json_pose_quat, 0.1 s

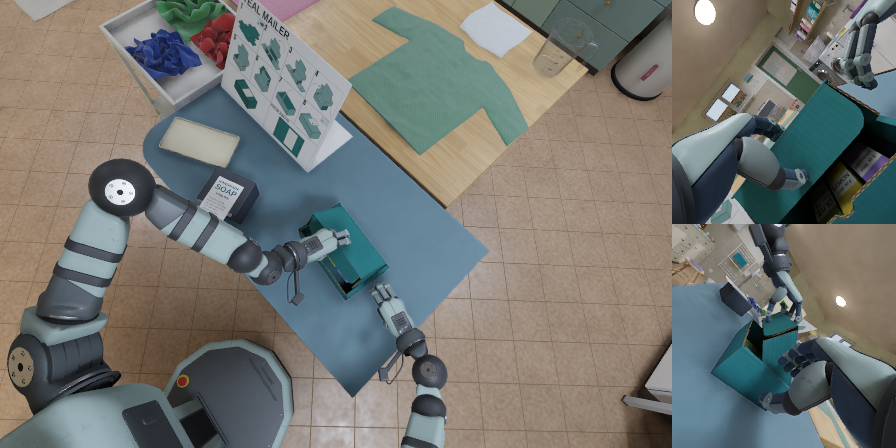R 597 -36 953, 11 53 -84, 19 82 54, 43, tips 13 12 104, 17 68 105, 3 67 105, -10 68 102. L 591 124 994, 48 -4 -87, -87 10 -49, 45, tips 12 -11 105, 20 -68 105, 5 -68 105, -8 -34 56. Base. Camera 412 -31 1814, 25 23 -94, 79 -61 6
{"right": {"position": [0.597, -0.036, 0.953], "rotation": [0.029, 0.106, 0.954, 0.280], "gripper": 0.043, "thumb": [0.013, 0.012, 0.104], "index": [0.017, 0.068, 0.105], "middle": [0.003, 0.067, 0.105], "ring": [-0.010, 0.068, 0.102]}, "left": {"position": [0.591, 0.124, 0.994], "rotation": [0.172, -0.645, 0.722, -0.183], "gripper": 0.045, "thumb": [0.012, -0.011, 0.105], "index": [0.020, -0.068, 0.105], "middle": [0.005, -0.068, 0.105], "ring": [-0.008, -0.034, 0.056]}, "base": [0.000, 0.000, 0.000]}

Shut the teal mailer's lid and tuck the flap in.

{"right": {"position": [0.597, -0.034, 0.957], "rotation": [0.036, 0.129, 0.949, 0.284], "gripper": 0.034, "thumb": [0.013, 0.016, 0.104], "index": [0.017, 0.063, 0.105], "middle": [0.003, 0.062, 0.105], "ring": [-0.010, 0.063, 0.102]}, "left": {"position": [0.589, 0.125, 0.988], "rotation": [0.192, -0.639, 0.718, -0.198], "gripper": 0.026, "thumb": [0.013, -0.019, 0.104], "index": [0.020, -0.065, 0.105], "middle": [0.005, -0.065, 0.104], "ring": [-0.008, -0.034, 0.054]}}
